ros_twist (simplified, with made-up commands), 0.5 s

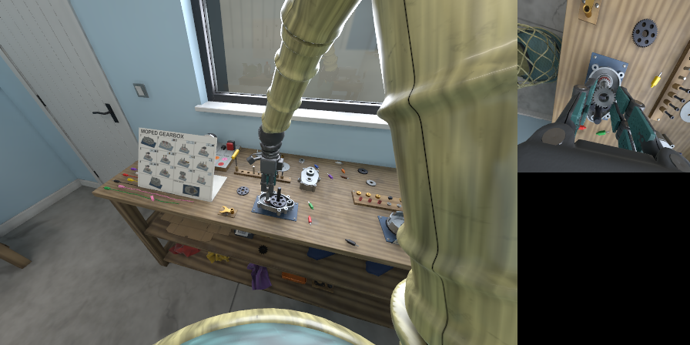R 655 -118 137, 0 0 -100, 93 -38 0, 35. Base. Camera 136 -11 618, 78 -10 -62, -13 -99 0

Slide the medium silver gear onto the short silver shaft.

twist: {linear: {x: -0.001, y: -0.001, z: -0.066}, angular: {x: 0.00, y: 0.00, z: 0.00}}
gripper: {position: 0.025}
cmd_vel: {linear: {x: 0.000, y: 0.000}, angular: {z: 0.000}}
